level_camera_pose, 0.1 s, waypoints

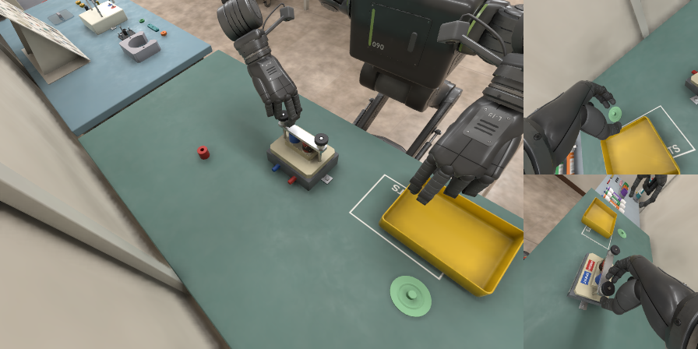R -6 462 477, 0 100 0, 56 0 -83, 37, tips 15 21 124, 24 73 125, 6 73 126, -10 40 66, -21 39 60. L 218 389 225, 0 100 0, 73 0 69, 37, tips 15 -21 124, 24 -73 125, 6 -73 125, -10 -40 66, -21 -39 60. Base. Camera 606, -11 83 55, 99 13 0
R498616369500600500556500417037t500500500i500500500m500500500r500500500l500500500 L554597306500600500573500569037t500500500i500500500m500500500r500500500l500500500 B500500500

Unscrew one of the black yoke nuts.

R498616369500600501557500418030t500505500i500496500m500494499r499500501 Ll501500500 B499500500
